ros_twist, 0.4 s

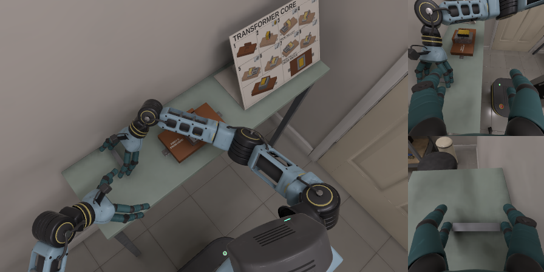R 591 66 36, 2 68 -73, 100 -3 0, 98, tips 19 -58 134, 19 56 134, -19 56 134, -19 -56 134. L 424 111 188, 7 -77 -64, -100 -9 0, 112, tips 19 66 131, 19 -66 131, -19 -66 131, -19 67 131. Base. Camera 141 153 1075, 29 -32 -90, -64 -77 7

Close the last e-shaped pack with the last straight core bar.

right_twist: {linear: {x: 0.001, y: 0.001, z: -0.012}, angular: {x: 0.00, y: 0.00, z: 0.00}}
right_gripper: {position: 0.111}
right_thumb: {thumb_x: 0.000, thumb_y: -0.034, thumb_z: -0.010}
right_index: {index_x: 0.000, index_y: 0.057, index_z: -0.013}
right_middle: {middle_x: 0.000, middle_y: 0.060, middle_z: -0.015}
right_ring: {ring_x: 0.000, ring_y: -0.057, ring_z: -0.016}
left_twist: {linear: {x: 0.000, y: 0.000, z: 0.000}, angular: {x: 0.00, y: 0.00, z: 0.00}}
left_gripper: {position: 0.112}
left_thumb: {thumb_x: 0.000, thumb_y: 0.000, thumb_z: 0.000}
left_index: {index_x: 0.000, index_y: 0.000, index_z: 0.000}
left_middle: {middle_x: 0.000, middle_y: 0.000, middle_z: 0.000}
left_ring: {ring_x: 0.000, ring_y: 0.000, ring_z: 0.000}
cmd_vel: {linear: {x: 0.000, y: 0.000}, angular: {z: 0.000}}
